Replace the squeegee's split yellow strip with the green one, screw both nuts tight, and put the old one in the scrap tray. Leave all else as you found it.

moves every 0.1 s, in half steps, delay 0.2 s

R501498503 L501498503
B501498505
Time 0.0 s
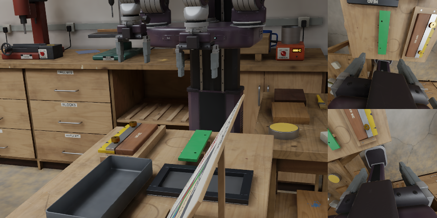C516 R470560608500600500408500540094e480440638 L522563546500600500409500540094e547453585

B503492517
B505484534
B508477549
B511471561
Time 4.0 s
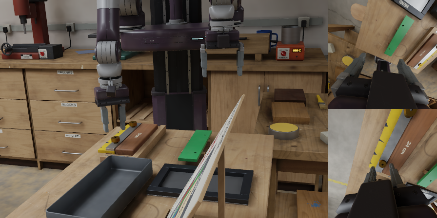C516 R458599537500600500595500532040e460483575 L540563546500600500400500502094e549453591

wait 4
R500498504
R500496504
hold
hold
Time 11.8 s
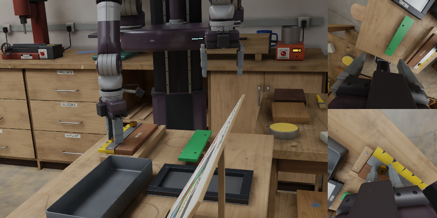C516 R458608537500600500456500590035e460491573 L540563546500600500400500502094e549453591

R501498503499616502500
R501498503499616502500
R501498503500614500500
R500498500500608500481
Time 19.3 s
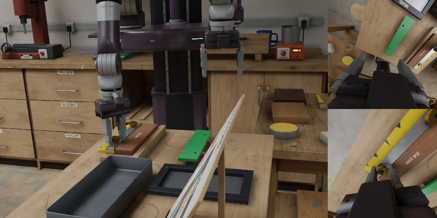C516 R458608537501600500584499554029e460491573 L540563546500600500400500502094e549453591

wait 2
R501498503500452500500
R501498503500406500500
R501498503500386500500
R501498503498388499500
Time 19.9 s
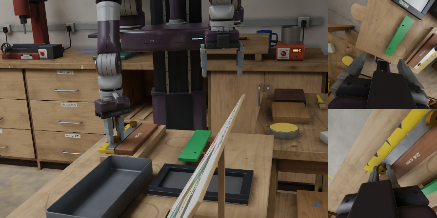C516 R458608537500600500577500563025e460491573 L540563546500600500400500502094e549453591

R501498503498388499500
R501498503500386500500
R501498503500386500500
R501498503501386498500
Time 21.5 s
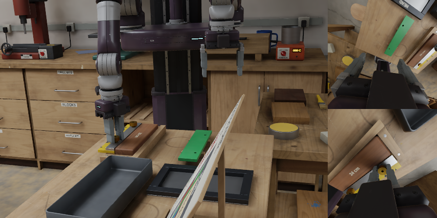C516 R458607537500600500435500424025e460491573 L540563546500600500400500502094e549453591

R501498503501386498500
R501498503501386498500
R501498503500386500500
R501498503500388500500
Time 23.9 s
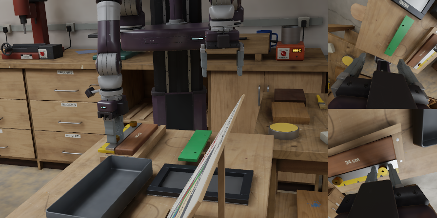C516 R458607537500600500451500413035e460491573 L540563546500600500400500502094e549453591

R502498501500614500500
R502498501500614500500
R501498503502616501500
R499498502500614500500
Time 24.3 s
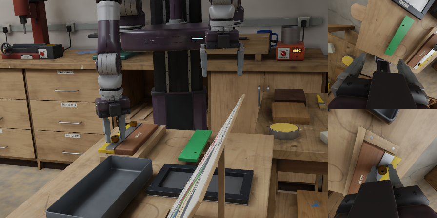C516 R458607537500600500406500467035e460490573 L540563546500600500400500502094e549453591

R499498502500614500500
R501498503500614500500
R501498503499614502500
R501498503499612502500
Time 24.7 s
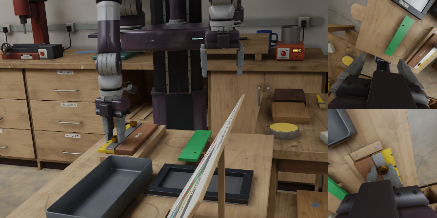C516 R458607537500600500418500557035e460490573 L540563546500600500400500502094e549453591

R501498503500616500500
R501498503500616500500
R499498502500616500500
R500498500500614500500
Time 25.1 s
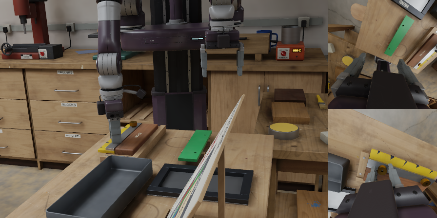C516 R458607537500600500487500599035e460490573 L540563546500600500400500502094e549453591

R502498501500614500500
R501498503499608502500
R501498503499566502500
R501498503500526500500
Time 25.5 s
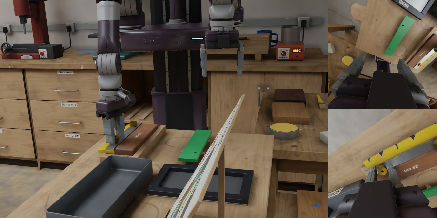C516 R458607537501600500557500582035e460491573 L540563546500600500400500502094e549453591

hold
R499498502500500500481
hold
hold
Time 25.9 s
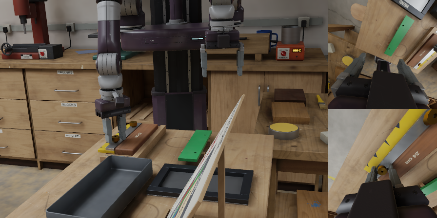C516 R458607537500600500585500553035e460490573 L540563546500600500400500502094e549453591

hold
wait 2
R501498503500454500500
R501498503500406500500
R501498503500386500500
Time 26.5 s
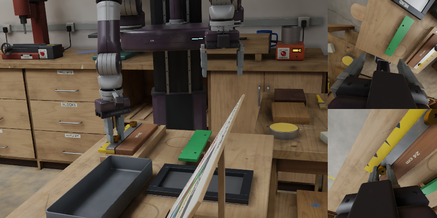C516 R458607537500600500583500556024e460490573 L540563546500600500400500502094e549453591

R501498503500388500500
R501498503500386500500
R501498503501386498500
R501498503501384498500
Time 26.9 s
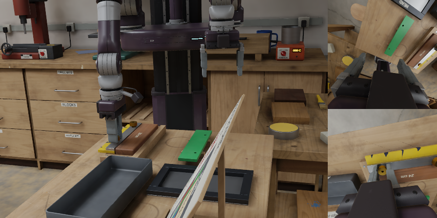C516 R458607537500600500517500599024e460490573 L540563546500600500400500502094e549453591

R501498503501386498500
R501498503500386500500
R501498503500386500500
R501498503501386498500
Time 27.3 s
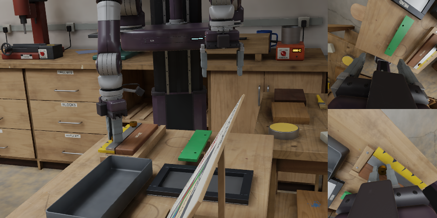C516 R458607537500600500438500579024e460490573 L540563546500600500400500502094e549453591

R501498503501386498500
R501500503501384498500
R501500503500386500500
R501500503498386499500
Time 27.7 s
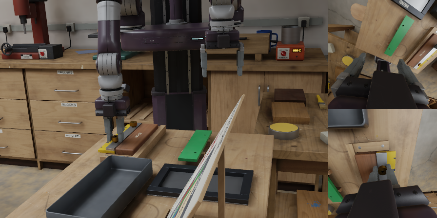C516 R458607537500600500400500507024e460490573 L540563546500600500400500502094e549453591

R501500503501386498500
R499500502501386498500
R499500502501386498500
R499500502500386500500
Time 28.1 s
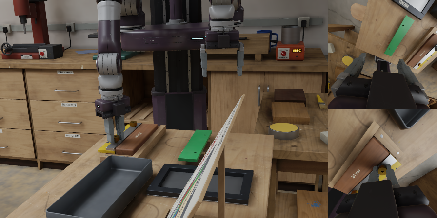C516 R458607537500600500428500431024e460490573 L540563546500600500400500502094e549453591

R499500502500384500500
R499500502501384498500
R499500502501386498500
R499500502501384498500
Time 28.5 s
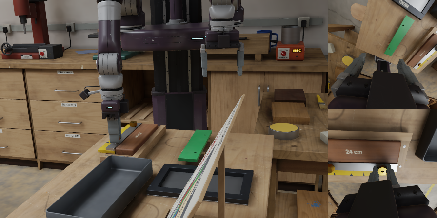C516 R458607537500600500492500400024e460491573 L541563546500600500400500502094e549453591

R499500502500386500500
R499500502498386499500
R499500502498394499510
R499500502500432500500
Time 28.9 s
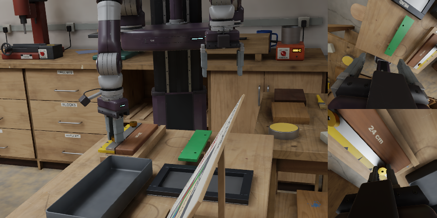C516 R458607537500600500576500435024e460491573 L540563546500600500400500502094e549453591

R499500502500474500500
hold
hold
hold
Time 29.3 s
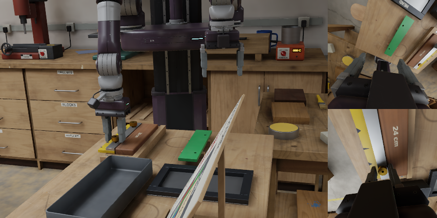C516 R458608537500600500595500470034e460491573 L540563546500600500400500502094e549453591

R502498501500544500500
R502498501500586500500
R499498502500606500500
R499498502500606500500
R501498503499606502500
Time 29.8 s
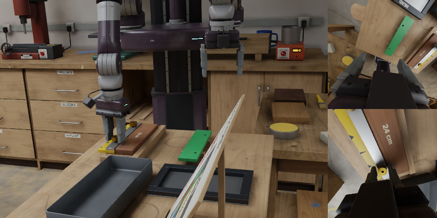C516 R458607537500600500582500443034e460491573 L540563546500600500400500502094e549453591

R501498503501606503500
R501498503500606500500
R502498501500608500500
R499498502500608500500
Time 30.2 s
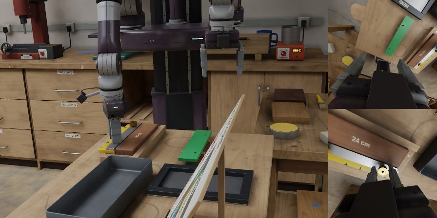C516 R458607537500600500519500402034e460491573 L540563546500600500400500502094e549453591

R499498502502606501500
R501498503502604501500
R502498501499606502500
R501498503499606502500
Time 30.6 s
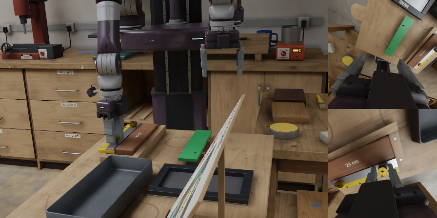C516 R458607537500600500444500417034e460491573 L540563546500600500400500502094e549453591

R501498503500606500500
R501498503500606500500
R499498502500606500500
R499498502500606500500
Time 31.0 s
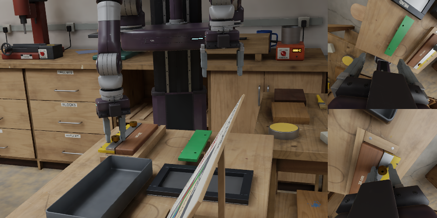C516 R458607537500600500405500470034e460491573 L540563546500600500400500502094e549453591

R501498503500606500500
R501498503500606500500
R502498501500606500500
R500498500499608502500
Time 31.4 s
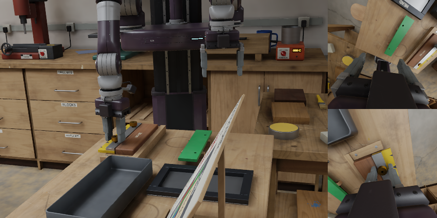C516 R458607537500600500416500554034e460491573 L540563546500600500400500502094e549453591

R501498503499606502500
R501498503500606500500
R501498503500608500500
R499498502500606500500
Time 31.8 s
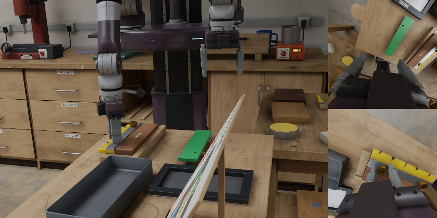C516 R458607537500600500477500597034e460491573 L540563546500600500400500502094e549453591

R501498503500600500481
R501496503500562500500
R501494503500524500500
hold
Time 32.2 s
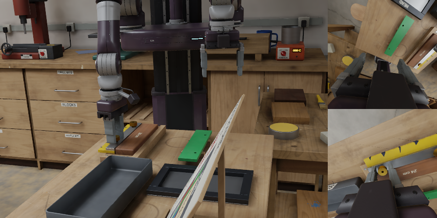C516 R458607537500600500543500590034e460491573 L540563546500600500400500502094e549453591

hold
hold
hold
hold
hold
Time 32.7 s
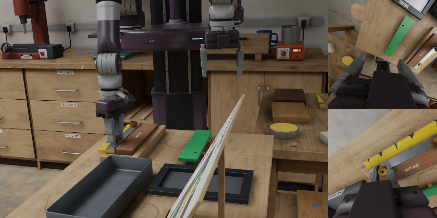C516 R458607537501600500560500580025e460490573 L540563546500600500400500502094e549453591

R502494501
hold
R501492503
hold
R501494503
R501494503502492501500
R501494503502456501500
R501494503500418500500
